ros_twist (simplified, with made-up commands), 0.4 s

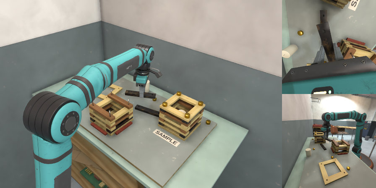R 705 229 148, 0 0 -100, -82 -58 0, 28. Base. Camera 43 -439 789, 58 59 -57, 73 -69 2

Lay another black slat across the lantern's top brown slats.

twist: {linear: {x: -0.107, y: 0.082, z: 0.030}, angular: {x: 0.00, y: 0.01, z: 0.71}}
gripper: {position: 0.023}
cmd_vel: {linear: {x: 0.000, y: 0.000}, angular: {z: 0.000}}
